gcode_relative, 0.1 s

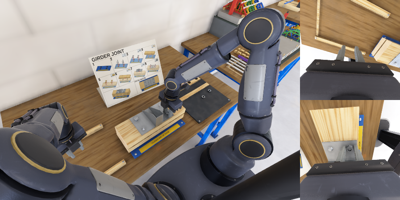R 382 -110 110, 0 0 -100, -99 -11 0, 26. L 376 326 171, 0 0 -100, 35 -94 0, 29. Base. Camera 33 234 760, 54 -36 -76, -52 -85 3

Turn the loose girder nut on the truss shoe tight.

T1 G91 G1 X0.3 Y-0.2 Z-0.3 A0.0 B0.1 C12.0 S26.1
